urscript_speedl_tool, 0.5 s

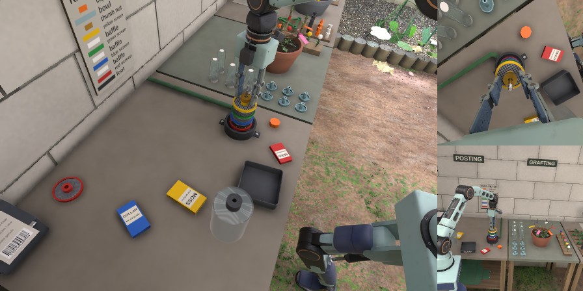R 126 507 618, 0 100 -1, 78 -1 -63, 44. Base. Camera 666, 6 78 63, 100 -8 0

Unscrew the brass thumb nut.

speedl(in_tool([0.002, 0.001, 0.000, 0.01, 0.01, 2.01]), a=5)
rq_move(211)
set_base([0.000, 0.000, 0.000])
